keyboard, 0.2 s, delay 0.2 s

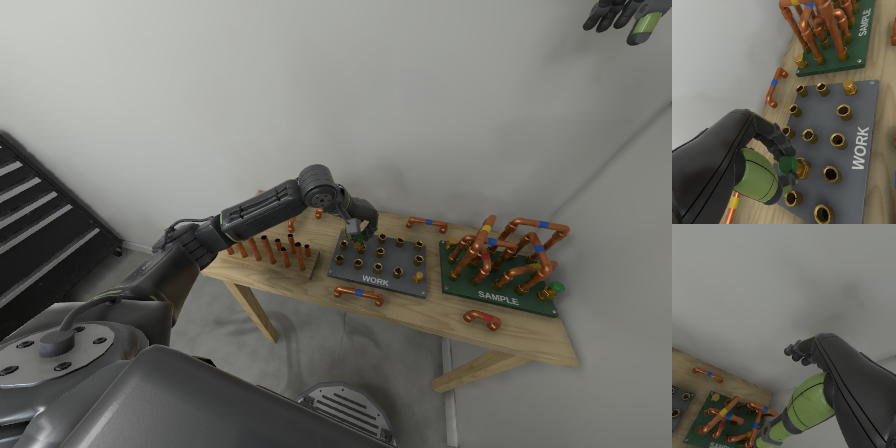R 341 37 362, 0 100 -1, 36 0 93, 96, tips 15 -12 123, 21 106 124, 4 106 125, -13 107 122, -28 104 102. L 65 461 377, 0 100 0, -88 0 -48, 17, tips 14 -28 124, 24 -59 125, 6 -61 125, -10 -43 56, -22 -42 51. Base. Camera 559, 0 74 68, 100 0 0

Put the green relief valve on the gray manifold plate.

L> d39 r2 s19 q7 x15
